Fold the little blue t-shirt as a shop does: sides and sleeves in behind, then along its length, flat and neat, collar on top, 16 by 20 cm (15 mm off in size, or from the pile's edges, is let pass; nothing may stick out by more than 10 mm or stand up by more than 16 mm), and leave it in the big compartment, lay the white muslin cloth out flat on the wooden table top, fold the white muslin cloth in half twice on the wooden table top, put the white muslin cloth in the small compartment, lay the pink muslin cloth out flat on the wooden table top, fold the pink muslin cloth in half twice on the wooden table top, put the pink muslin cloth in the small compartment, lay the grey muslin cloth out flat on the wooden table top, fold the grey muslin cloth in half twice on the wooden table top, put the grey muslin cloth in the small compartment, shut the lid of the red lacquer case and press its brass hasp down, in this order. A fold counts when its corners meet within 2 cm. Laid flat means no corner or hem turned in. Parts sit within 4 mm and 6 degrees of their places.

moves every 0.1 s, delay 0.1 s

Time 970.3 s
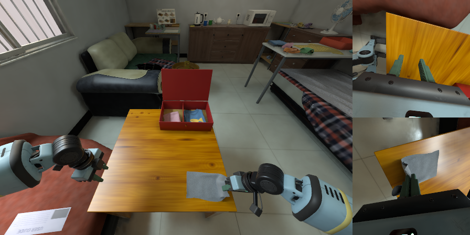C545 R554657286464593508407464497002e630590231 L418640298507600500500500600041e362564246 E500545

R493499499500500490500
R492499500500500490500
R492500499500500491500
R492500500500500491500
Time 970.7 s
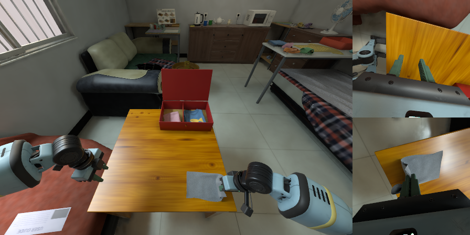C545 R551656286478597508403478497002e625595236 L418640298507600500500500600041e362564246 E500545

R492501499500500490500
R492500500500500490500
R492500499500499491500
R493500499500499491500
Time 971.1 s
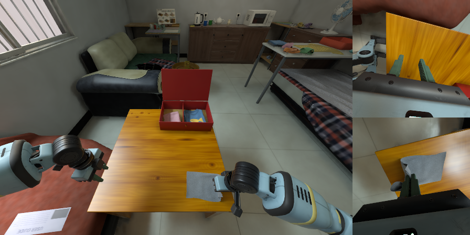C545 R547656286492599509400492497002e618601241 L418640298507600500500500600041e362564246 E500545

R492501499500500490500
R492500500500500490500e482508515
R492500500500500491500e483507515
R492500500501500491500
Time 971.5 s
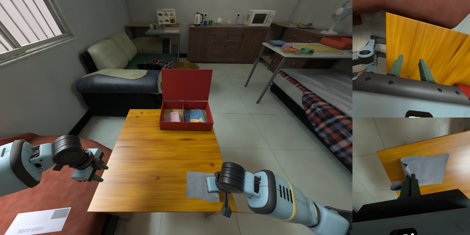C545 R544656286506599509400506497002e610604248 L418640298507600500500500600041e362564246 E500545

R492500499500500491500
R492500499500500491500
R492500500500500490500
R492500500500500490500
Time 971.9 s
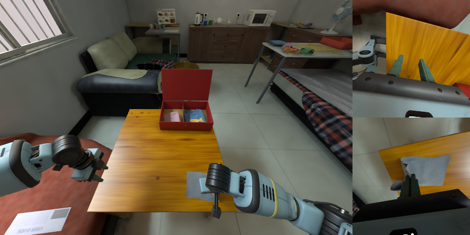C545 R540656286520598509402520497002e601607253 L418640298507600500500500600041e362564246 E500545

R492501500500500491500
R492501500501500491500
R492502499500500491500e482498516
R492503499500500491500e484488526
